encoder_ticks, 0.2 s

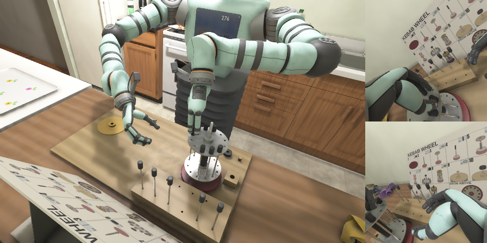R joints 66 37 -70 74 -77 24 -142, 571 28 151, -22 88 -43, 97 15 -18, 40, tips 13 13 105, 18 66 105, 3 66 105. L joints 80 46 -71 102 89 -115 133, 529 135 198, -2 2 -100, -90 -43 1, 20, tips 12 -23 105, 18 -55 105, 3 -56 106. Torso joints 341. Base. Camera 914 287 541, -71 -34 -62, -48 87 7
2794,2465,1253,2892,1171,2316,429,40,13,13,105,18,66,105,3,66,105,2958,2574,1244,3207,3066,740,3565,20,12,-23,105,18,-55,105,3,-56,106,341,0,0,2048

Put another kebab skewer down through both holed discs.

2793,2464,1253,2890,1172,2318,427,40,13,13,105,18,66,105,3,66,105,2967,2561,1264,3138,3053,765,3497,22,12,-22,105,18,-56,105,3,-57,106,341,0,0,2048
